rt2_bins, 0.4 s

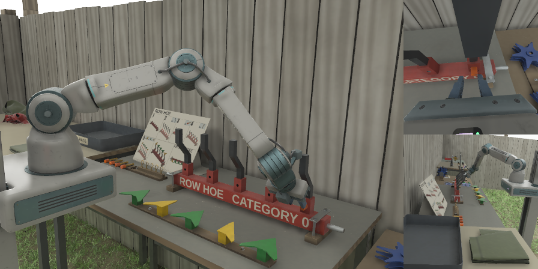R 559 -497 118, 71 -1 -70, 0 -100 1, 32. Base. Camera -414 -930 552, 75 63 -22, 65 -76 2

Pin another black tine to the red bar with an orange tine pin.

0 110 187 168 128 129 128 180 128 128 128
